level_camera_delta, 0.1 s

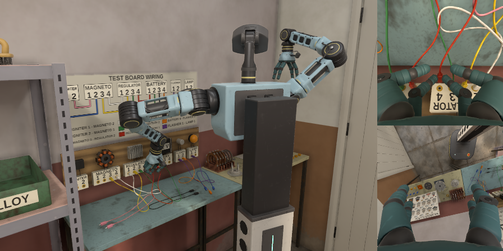R 540 67 1531, 0 100 0, -93 0 -38, 112, tips 19 -66 131, 19 66 131, -19 66 131, -19 -66 131. L -204 571 1387, -22 94 27, -78 0 -63, 29, tips 19 23 109, 19 -23 109, -19 -11 133, -19 11 133. Base. Camera 692, 0 22 98, 100 1 0

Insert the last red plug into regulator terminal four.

R500500499 L499502504501500500501t500501500i500499500m500518492r500483492 B500500500
